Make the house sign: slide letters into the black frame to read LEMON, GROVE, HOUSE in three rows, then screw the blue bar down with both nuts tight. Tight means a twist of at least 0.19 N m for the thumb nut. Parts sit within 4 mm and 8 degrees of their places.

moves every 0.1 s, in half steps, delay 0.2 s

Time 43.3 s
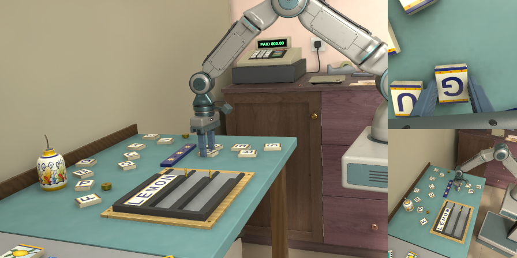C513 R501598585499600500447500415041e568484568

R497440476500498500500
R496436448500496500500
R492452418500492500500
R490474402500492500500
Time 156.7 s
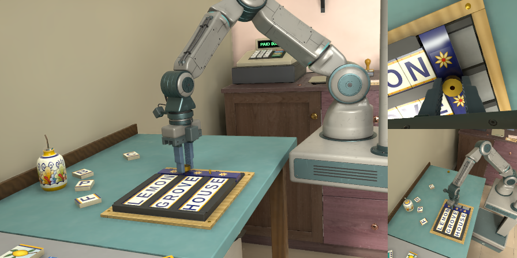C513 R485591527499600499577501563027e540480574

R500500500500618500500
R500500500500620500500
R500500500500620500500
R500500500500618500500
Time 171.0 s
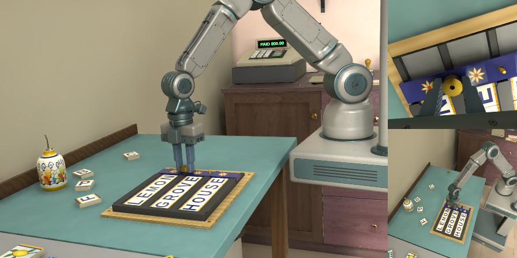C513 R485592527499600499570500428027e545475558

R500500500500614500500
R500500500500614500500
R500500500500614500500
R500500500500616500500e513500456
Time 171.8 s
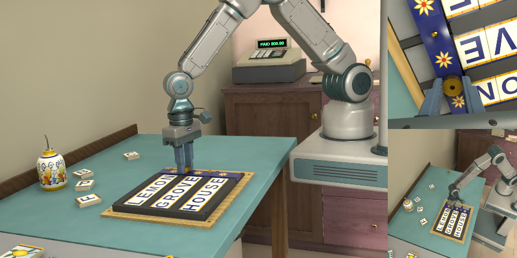C513 R486592528499600500427499432027e550474543

R500500500500616500500
R500500500500614500500
R500500500500614500500
R500500500500614500500
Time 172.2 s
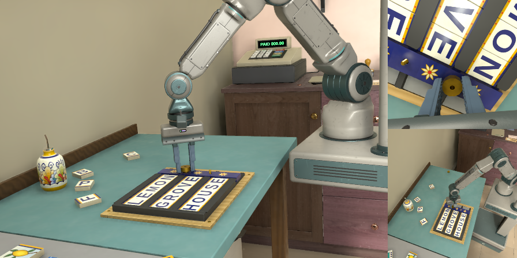C513 R486592528499600500400499505027e552475536

R500500500500616500500
R500500500500616500500
R500500500500614500500
R500500500500614500500
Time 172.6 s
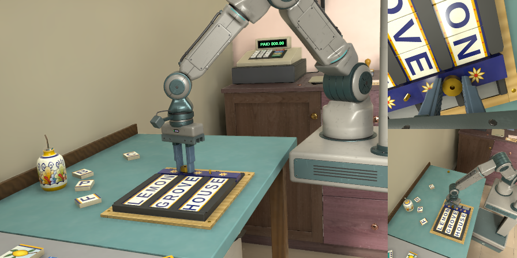C513 R486592528499600500433500575027e555477528

R500500500500608500500e512524450
R500500500500572500500
hold
hold
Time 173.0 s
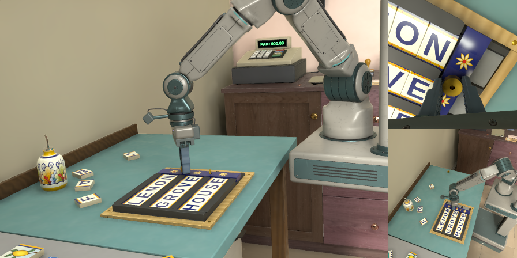C513 R486592528499600500496500600027e557481520

hold
R500500500500500500511
hold
hold
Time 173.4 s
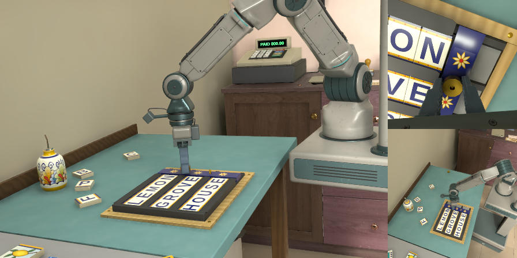C513 R486592528499600500498500600028e557481520

hold
R502500502500476500500
R502500502500434500500
R500498502500398500500
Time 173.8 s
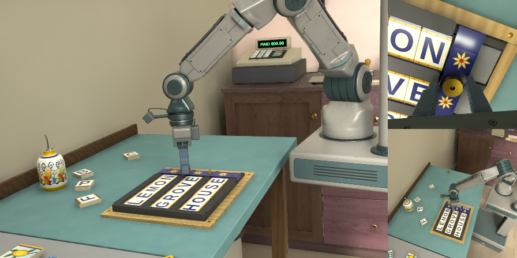C513 R486592528499600500493500600037e557481520

R498498502500384500500
R500500500500384500500
R500500500500384500500
R500500500500384500500
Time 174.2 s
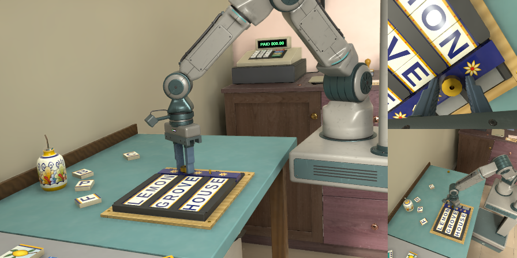C513 R486592528499600500428499569037e555478528

R500498500500384500500
R502500500500384500500
R500500500500384500500
R500500500500384500500
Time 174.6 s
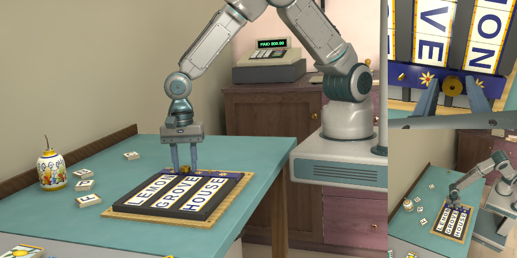C513 R486592527499600500400499496037e553475536

R500500500500384500500
R500500500500384500500
R500500502500384500500
R500498500500384500500
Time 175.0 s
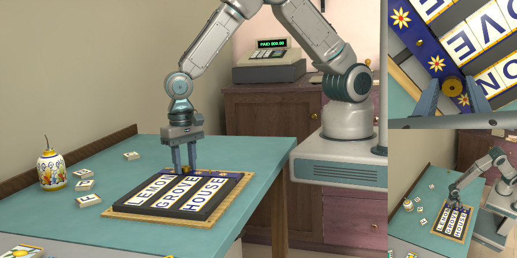C513 R486592527499600500434499425037e550474543

R500498500500384500500
R500500500500384500500
R500500502500384500500
R500500500500384500500
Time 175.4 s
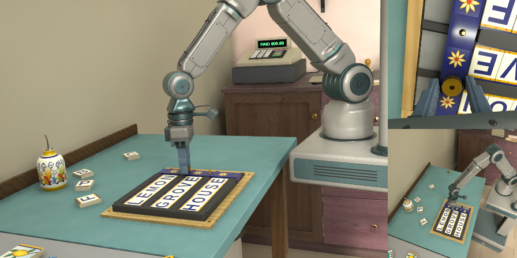C513 R485592527499600499498499400037e548474549

R502500500500384500500
R500500500500384500500
R500500502500384500500
R500500500500384500500
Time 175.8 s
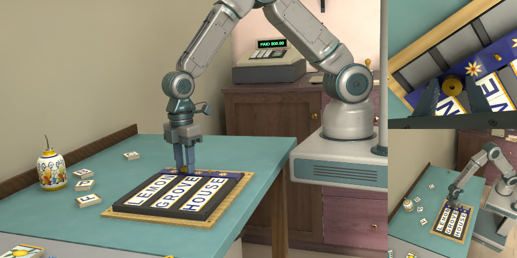C513 R486592527499600499577500436037e545475558

R502500500500384500500e489508529
R500500500500384500500
R500500500500384500500
R500500500500408500500
